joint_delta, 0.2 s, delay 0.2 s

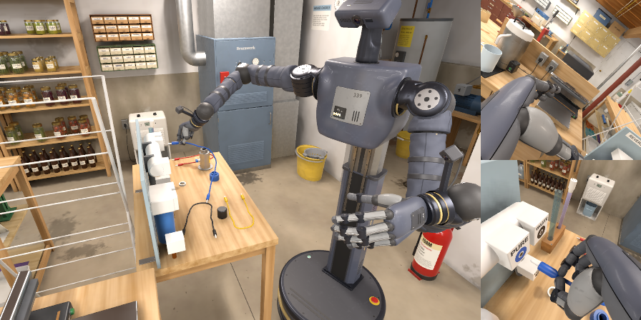R joints 66 88 -87 105 -141 78 -37, 447 -611 243, 40 -10 -91, -24 -97 0, 0, tips 18 37 107, 19 52 108, 7 45 62, -10 43 55, -22 42 50. L joints 22 15 24 108 68 -74 37, 577 264 425, 29 -93 -24, -96 -28 -9, 96, tips 15 12 123, 21 -106 124, 4 -106 125, -13 -107 122, -28 -104 102. Torso joints 792. Base. Camera 1037 471 766, -59 -67 -45, -75 67 -1

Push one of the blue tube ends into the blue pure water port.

R503488508462503466457500t500512493i503488492m500500500r500500500l501500500 B500500500
